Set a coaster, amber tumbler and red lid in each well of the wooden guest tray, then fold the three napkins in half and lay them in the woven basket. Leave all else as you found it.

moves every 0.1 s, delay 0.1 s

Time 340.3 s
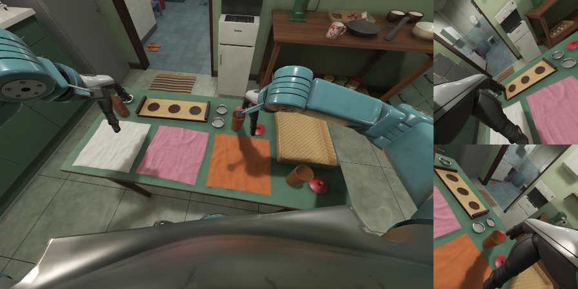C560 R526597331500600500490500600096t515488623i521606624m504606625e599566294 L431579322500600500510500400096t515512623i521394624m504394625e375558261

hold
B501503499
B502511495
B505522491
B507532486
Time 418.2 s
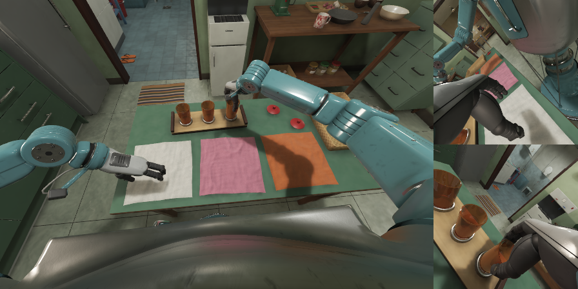C560 R517616369500600501466499594050t515512624i522576626m504579625e583567301 L445611284500600500400500491075t515499624i521409625m504408625e368555237

R500504500
R500504499
hold
R500499500
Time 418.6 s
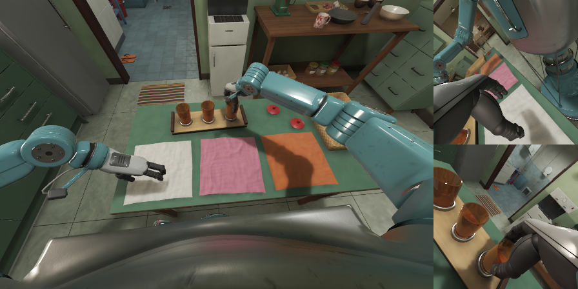C560 R517617369500600501466499594050t515512624i522576626m504578625e583568301 L445611284500600500400500491075t515499624i521409625m504409625e368555237

hold
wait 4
R500500500t501506499i499497499m500497499
Rt500501500i500499500m500499500
Rt500499500i500501500m500501500
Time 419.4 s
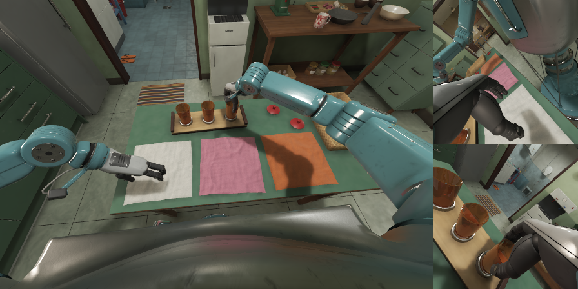C560 R517617369500600501466499594050t515512624i521576626m504579625e583568301 L445611284500600500400500491075t515499624i521409625m504409625e368555237

Rt500499500i500502500m500502500
R501500500499500500500t500498500i500502500m500503500
Rt500498500i500503500m500503500
R500500500t500493500i500510500m500507500
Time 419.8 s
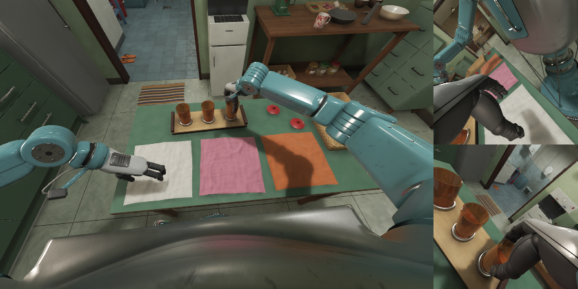C560 R517617369500600500466500594054t515510624i521578626m504580625e583568301 L445611284500600500400500491075t515499624i521409625m504408625e368555237

Rt500489500i500515500m500512500
Ri500514500m500511500
Rt500495500
hold
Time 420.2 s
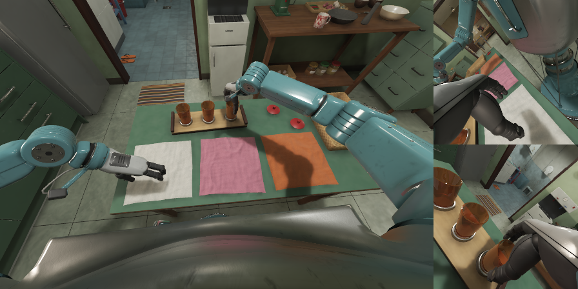C560 R517617369500600500466500594076t515501624i522591626m504591625e583568301 L445611284500600500400500491075t515499624i521409625m504408625e368555237

hold
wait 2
R500494500t500504500i500497500m501496500
R500487500t500510500i500491500m501490500
R501476501t500512500i500489500m500488500
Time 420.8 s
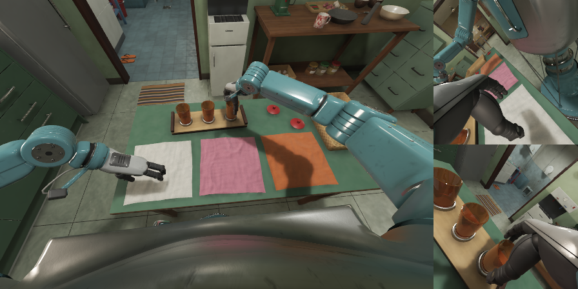C560 R517616369500600500466500594079t515500624i522594626m504593625e583568301 L445611284500600500400500491075t515499624i521409625m504408625e368555237

R504468501t500511500i500490500m500488500
R512469503500501500500t500511500i500489500m500488500
R522477506t500510500i500489500m500488500
R531490508500502500500t500510500i500489500m500495500
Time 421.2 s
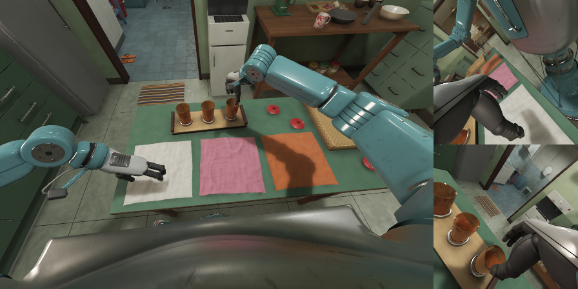C560 R519605370500600500467500594052t515513625i521581626m504579625e586563302 L445611284500600500400500491075t515499624i521409625m504408625e368555237

R535499509500502500500t500504500i500494500m500495500
R537505509500502500500t500503500i500496500m500498500
R537506509500503500500t500499500m500499500e519496492
R537505510500503500500t500504499i500496499m500498499
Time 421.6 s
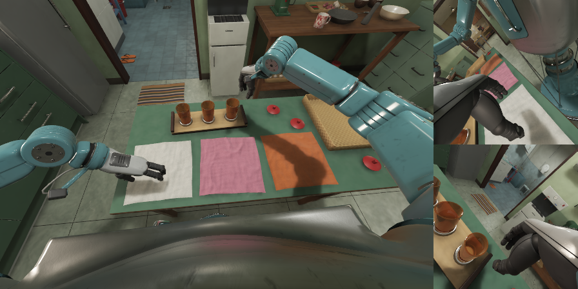C560 R533603373500600500469500595035t515521625i521571626m504571625e593561299 L445611284500600500400500491075t515499624i521409625m504408625e368555237

R537505510500503500500t500502500i500500499m500499500
R537506509500503500500
R537505509500503500500i500502500
R537505509500502500500
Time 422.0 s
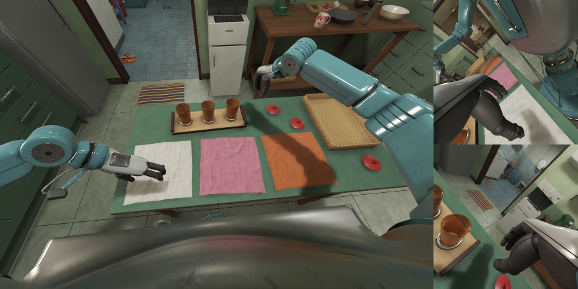C560 R549605377500600500474500596031t515523624i521569625m504570625e600560296 L445611284500600500400500491075t515499624i521409625m504408625e368555237

R537506509500502499500
R536507509500503500500
R534509509500503500500
R529516508
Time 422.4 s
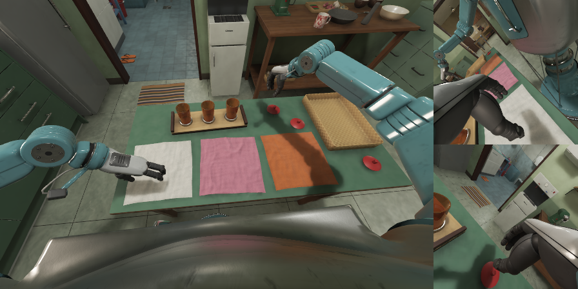C560 R563607380500600500476500597032t515523625i521570625m504570625e604560293 L445611284500600500400500491075t515499624i521409625m504408625e368555237

R522524506500502500500
R512528503
R504527501
R500524500
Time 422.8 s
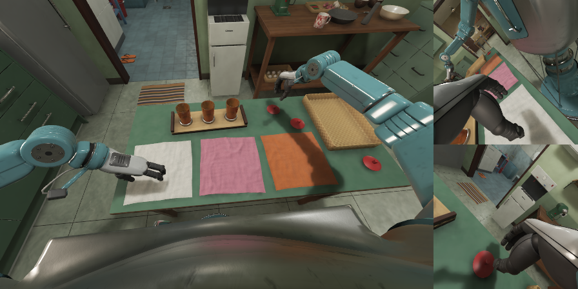C560 R574615383500600500480500598032t515523625i521570625m504570625e604562292 L445611284500600500400500491075t515499624i521409625m504409625e368555237

R499520500e496505501
R500516500e497503501
R500512500
R500509500
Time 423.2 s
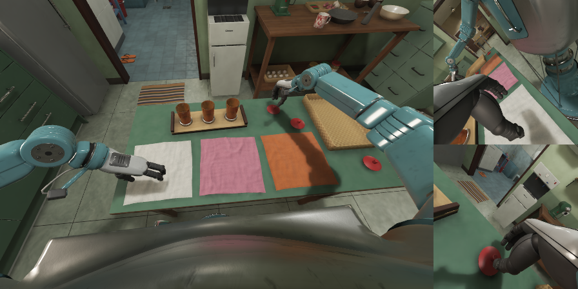C560 R574625383500600500480500598032t515523625i521570625m504570625e602565292 L445611284500600500400500491075t515499624i521409625m504409625e368555237

R500506500
R500503500
hold
hold
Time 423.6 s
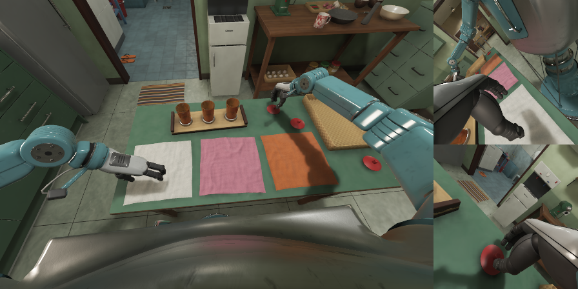C560 R574628383500600500480500598032t515523625i521570625m504570625e601566292 L445611284500600500400500491075t515499624i521409625m504408625e368555237

R500506500
R500511500
R500513500
R500510500500501499500
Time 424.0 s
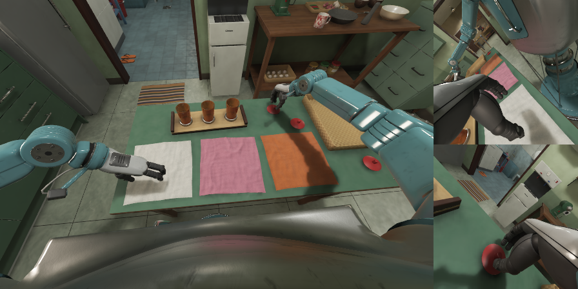C560 R574630383500600500480500598032t515523625i521570625m504570625e601567292 L445611284500600500400500491075t515499624i521409625m504409625e368555237

R499506500
R500502500500500500500
hold
hold
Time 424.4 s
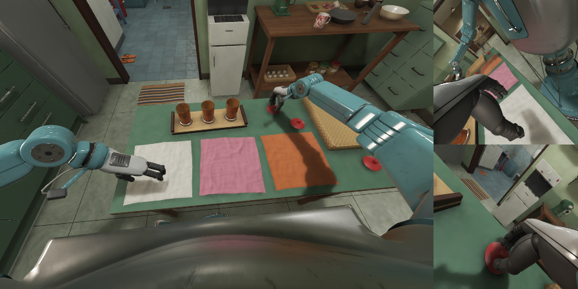C560 R574633383500600500480500598032t515523625i521570625m504570625e599568292 L445611284500600500400500491075t515499624i521409625m504409625e368555237

Rt500504500i500498500m500497500
Rt500506500i500496500m500495500
Rm500495500
Rt500505500i500496500m500495500
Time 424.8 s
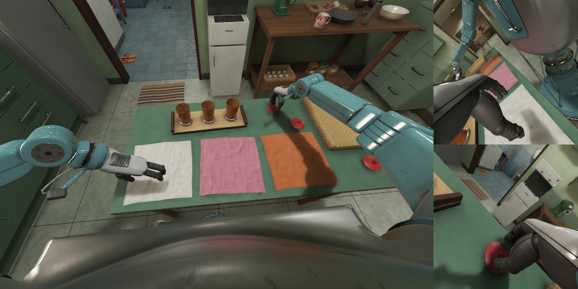C560 R574633383500600500480500598027t515526625i521569625m504567625e599568292 L445611284500600500400500491075t515499624i521409625m504409625e368555237

Rt500505500i500496500m500495500
Ri500496500m500495500
Rt500505500i500496500m500495500
Rt499505500i500496500m500494500
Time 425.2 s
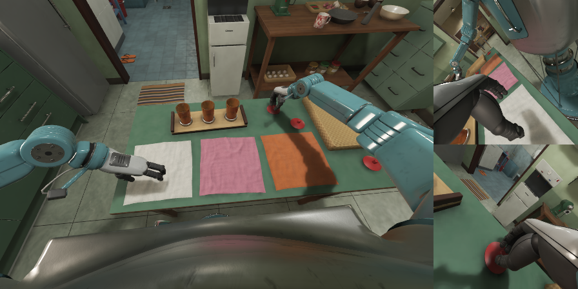C560 R574633383500600500480500598016t516532625i521564625m504561626e599568292 L445611284500600500400500491075t515499624i521409625m504408625e368555237

Rt499505500i500496500m500494500
Rt500500499i500496500m500499499
Rt500500499i500496500m500500499
Ri500496500
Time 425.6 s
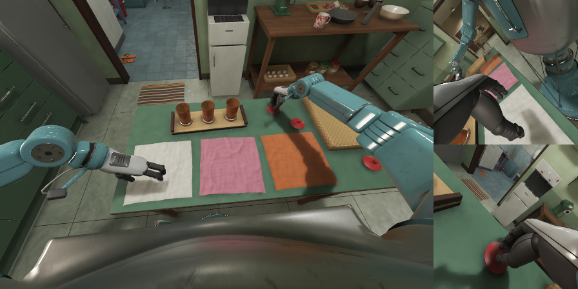C560 R574633383500600500480500598009t515534625i521559625m504557626e599568292 L445611284500600500400500491075t515499624i521409625m504409625e368555237

Ri500495500
Ri500495500
Ri500499500
Rt500505499i499498499m500498499
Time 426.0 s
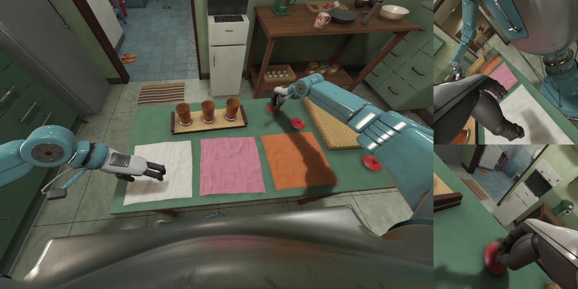C560 R574633383500600500480500598008t515533624i522555626m504558626e599568292 L445611284500600500400500491075t515499624i521409625m504408625e368555237

Rt501507498
Ri499497498
Rt501507498m500497499
Ri500496498
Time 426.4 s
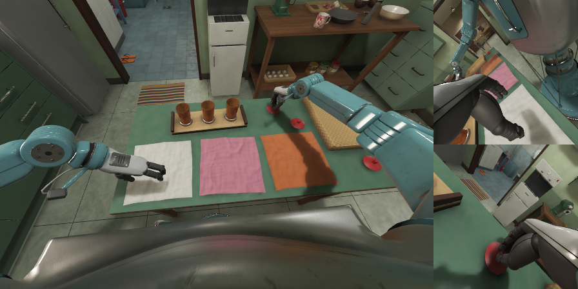C560 R574633383500600500480500598006t516535624i521555625m504558625e599568292 L445611284500600500400500491075t515499624i521409625m504409625e368555237

hold
Rt500506498
R500498500
R500495500
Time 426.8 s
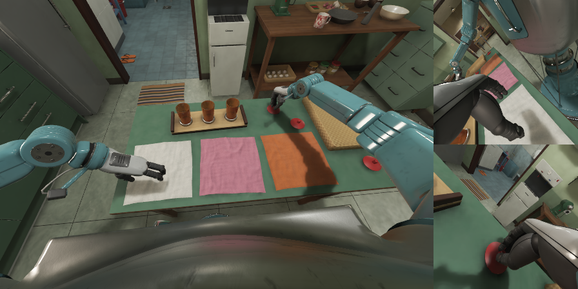C560 R574633383500600500480500598006t516535624i521554625m504557625e599568292 L445611284500600500400500491075t515499624i521409625m504409625e368555237

R500491500
R500487500
R498481500
R496477499
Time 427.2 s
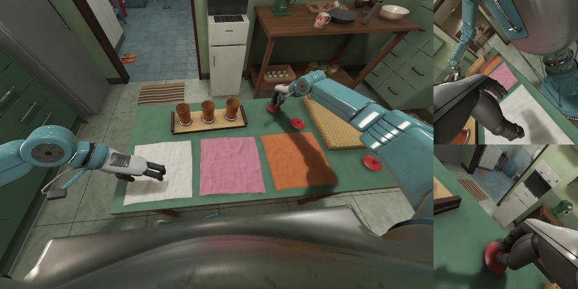C560 R574631383500600500480500598005t516536624i521554625m504557625e601567292 L445611284500600500400500491075t515499624i521409625m504409625e368555237

R491474498
R485472497500499500500
R478473496500498500500
R473474494500498500500
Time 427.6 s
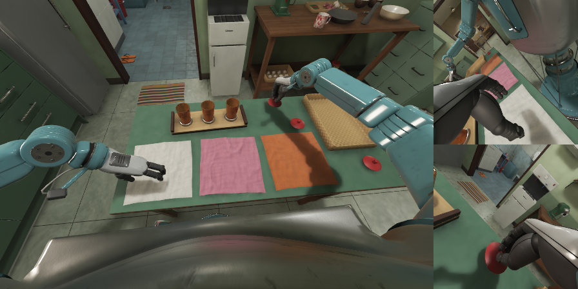C560 R570619383500600500480500598005t516536624i521554625m504557625e603563292 L445611284500600500400500491075t515499624i521409625m504409625e368555237

R469475494500497500500
R468476494500496500500e495490507
R468476494499495500500
R468476493499495501500
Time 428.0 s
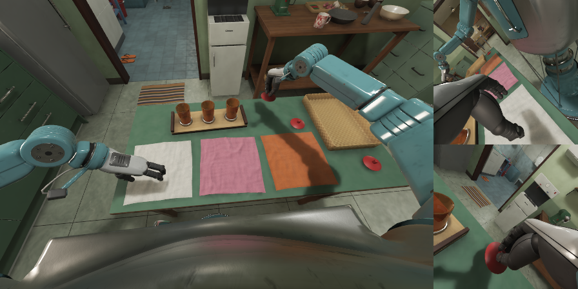C560 R560610380501600501476500597005t516536624i521554625m504557625e602560294 L445611284500600500400500491075t515499624i521409625m504409625e368555237

R467478493500495501500
R466479493500495500500
R464485493500495500500t499505498
R462491493500495500500
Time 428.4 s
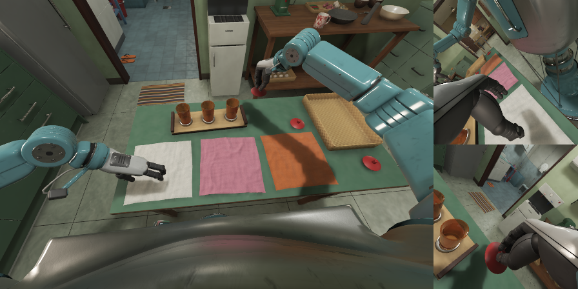C560 R544599377500600500468500595005t516536624i521554625m504557625e598558298 L445612284500600500400500491075t515499624i521409625m504408625e368555237

R461496492500494500500
R460498492500494500500
R460500492500495500500
R461500492500495500500e478499509
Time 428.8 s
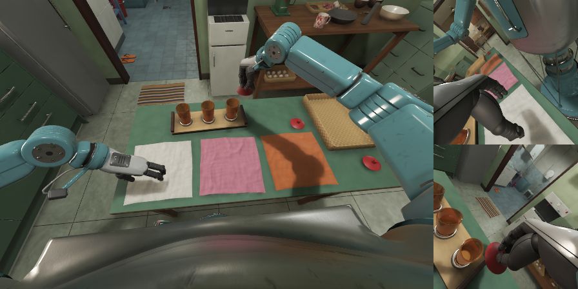C560 R528596374500600500461500592006t515535623i521554625m504557625e590558302 L445611284500600500400500491075t515499624i521409625m504408625e368555237

R461500492500494500500e478498509
R461500492500494501500
R460500492500495501500
R460499492500495500500
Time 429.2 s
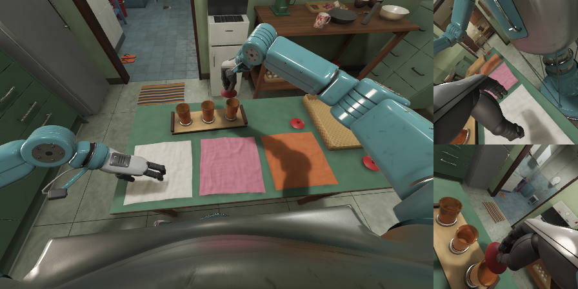C560 R513596371500600500454500589006t515535623i521554625m504557625e580558306 L445611284500600500400500491075t515499624i521409625m504408625e368555237

R460500492500495500500
R461500492500495500500t500506499i500498499m500496498
R461500492500496500500
R461500492500496500500
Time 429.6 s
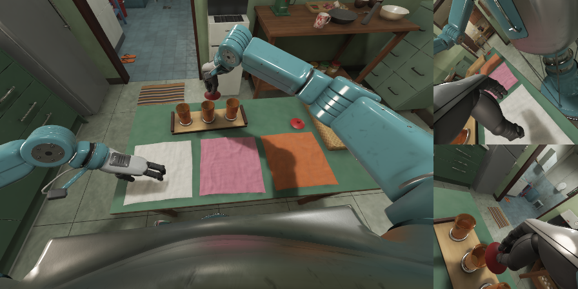C560 R494596367500600500447500585006t515535623i521554624m504557625e568558308 L445611284500600500400500491075t515499624i521409625m504409625e368555237

R462500492500497500500
R465500493501497500500e472494500
R468500493
R471500494500499501500
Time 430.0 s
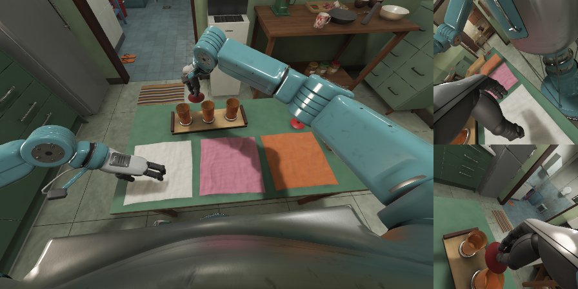C560 R478596364500600500443500582005t515536624i521554624m503557625e555557309 L445611284500600500400500491075t515499624i521409625m504409625e368555237

R475503495
R479506496e482495499
R484510497e488493500
R490511498e492494500
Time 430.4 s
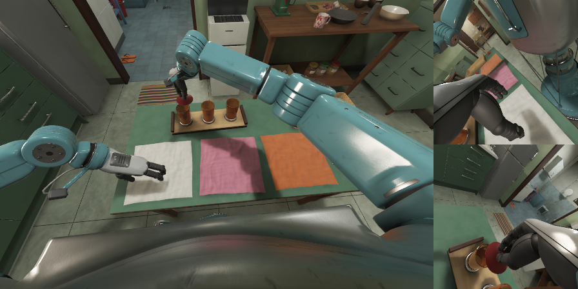C560 R467598362500600500442500582005t515536624i521554624m503557625e545555308 L445612284500600500400500491075t515499624i521409625m504408625e368555237

R495511498e496497500
R498509499e498499500
R499508500e499499500
R500506501e500498501
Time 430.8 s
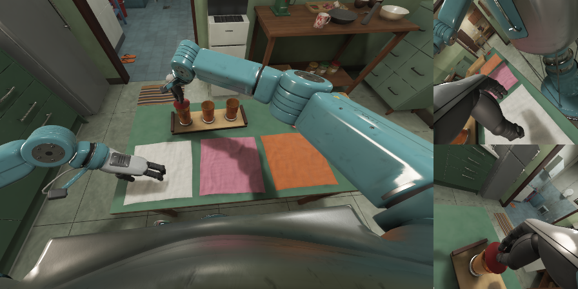C560 R464602361500600500442500582005t515536624i521554624m503557625e543553308 L445611284500600500400500491075t515499624i521409625m504408625e368555237

hold
R501501500
hold
hold
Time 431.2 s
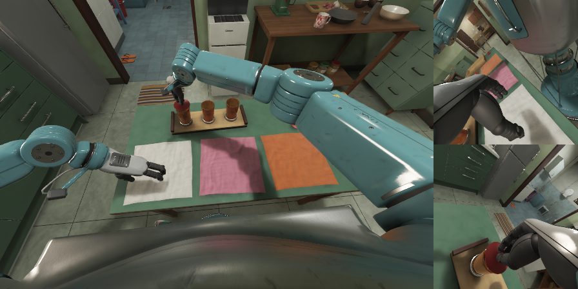C560 R464604361500600500442500582005t515536624i521554624m503557625e543553308 L445611284500600500400500491075t515499624i521409625m504409625e368555237

hold
R500502500
R500504499e500497500
R500505499e500496501
R501505499e500497502
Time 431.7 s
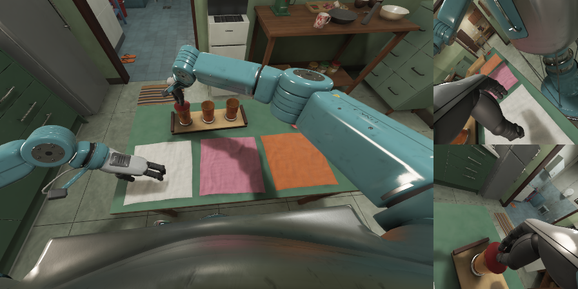C560 R464605361500600500442500582005t515536624i521554624m503557625e543553308 L445611284500600500400500491075t515499624i521409625m504408625e368555237

R501506500
R500504500
R499504500
R499503500
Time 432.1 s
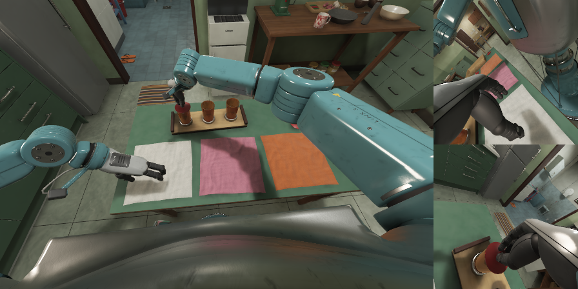C560 R464607361500600500442500582005t515536624i521554624m503557625e543552308 L445611284500600500400500491075t515499624i521409625m504408625e368555237

R500502500
hold
R501501500
hold
hold
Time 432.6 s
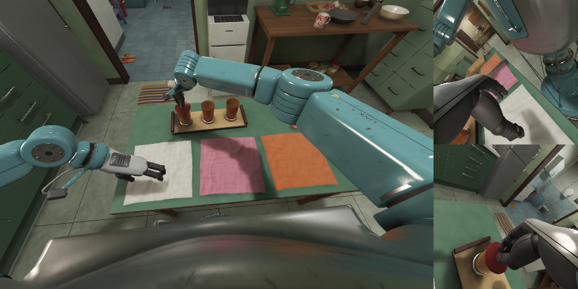C560 R464608361500600500442500582005t515536624i521554624m503557625e543553308 L445611284500600500400500491075t515499624i521409625m504409625e368555237

Rt499504499i500499500m501497499
Rt500501500m500499500
Rt500499500i500501500m500501500
R500501500t500499500m500501500
Rt500498500i500503500m500502500
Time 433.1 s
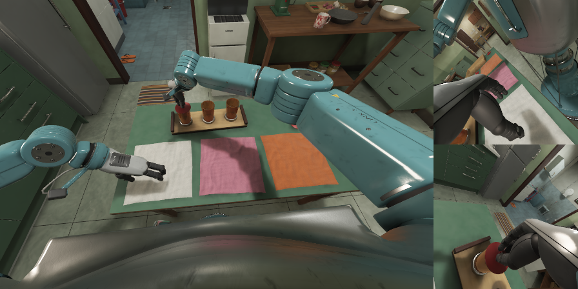C560 R464608361500600500442500582007t515535624i522554625m504557625e543553308 L445611284500600500400500491075t515499624i521409625m504409625e368555237

Rt500498500i500503500m500503500
Rt500494500i500508500m500507500
Rt500492500i500511501m500510500
Ri500510501m500508500
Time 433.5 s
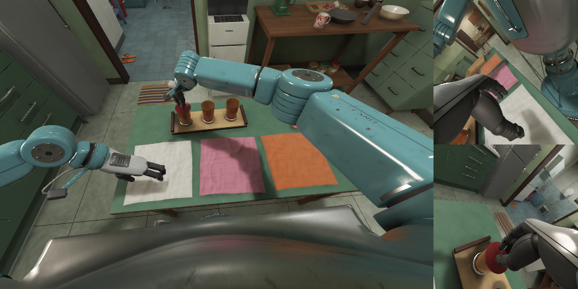C560 R464608361500600500442500582013t515532624i522558624m504561625e543553308 L445611284500600500400500491075t515499624i521409625m504409625e368555237

hold
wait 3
Ri500501500
hold
Rm501500500
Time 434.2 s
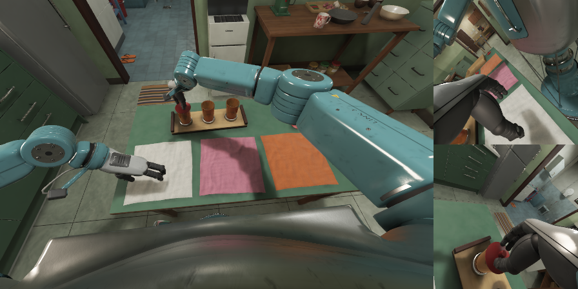C560 R464608361500600500442500582029t515525624i522569625m504569625e543553308 L445611284500600500400500491075t515499624i521409625m504408625e368555237

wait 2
R500498500
R500495500
R500491500
R501487500
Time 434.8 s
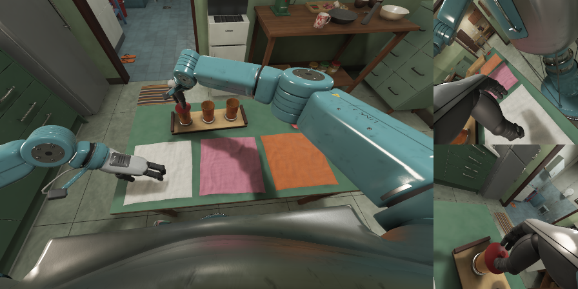C560 R464606361500600500442500582029t515525624i522569625m504569625e543552308 L445611284500600500400500491075t515499624i521409625m504408625e368555237

R505482500
R511481500
R521485500
R530491500
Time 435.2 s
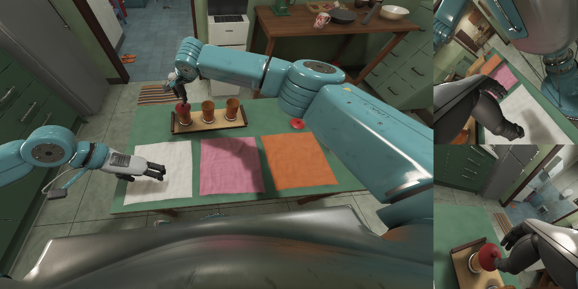C560 R467599361500600500442500582029t515525624i522569625m504569625e547550310 L445611284500600500400500491075t515499624i521409625m504408625e368555237

R537496500500501500500e538497504
R542499500500503499500
R543501500499504499500
R543502500499504500500
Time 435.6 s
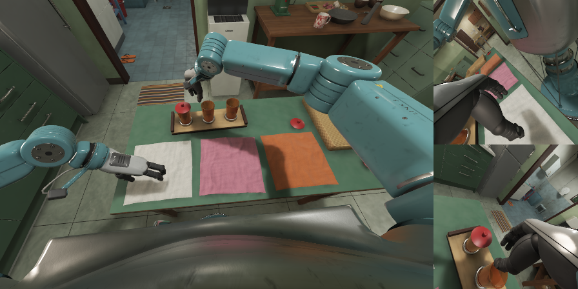C560 R483598361500600501445500583029t515525624i522569625m504569625e562548311 L445611284500600500400500491075t515499624i521409625m504409625e368555237

R543501500500504500500
R544501500500504500500
R543501500499505500500e536497491
R543501500499506500500e534495490
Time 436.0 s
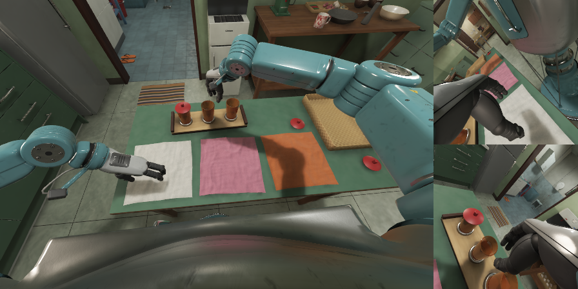C560 R499598361500600501449499586029t515525624i522569625m504569625e579550309 L445611284500600500400500491075t515499624i521409625m504408625e368555237

R543500500500506499500
R544501500500506499500
R543501500500506500500
R543501500499506500500
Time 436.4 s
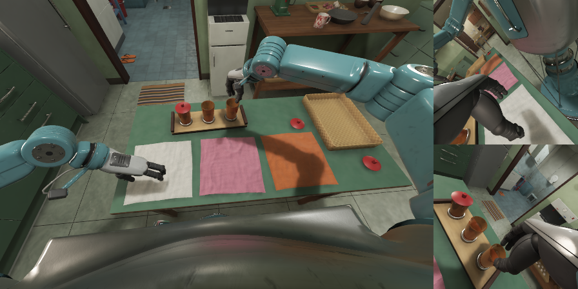C560 R518599361500600500457500590029t515525624i522569625m504569625e593549303 L445612284500600500400500491075t515499624i521409625m504409625e368555237

R543501500499506500500
R543502500500506500500
R543505500500506500500e525496482
R542508500500506499500
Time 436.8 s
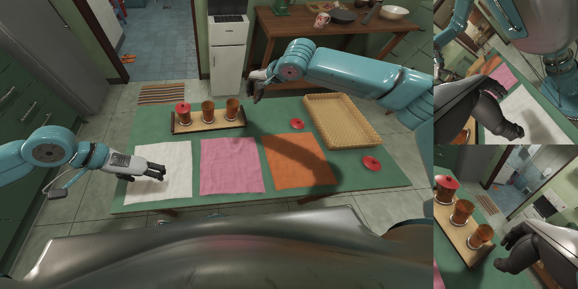C560 R537599361500600500465500594029t515525624i522569625m504569625e605548296 L445611284500600500400500491075t515499624i521409625m504409625e368555237

R542511500500506499500
R541514500500505500500
R541514500500505500500
R541514500500506500500
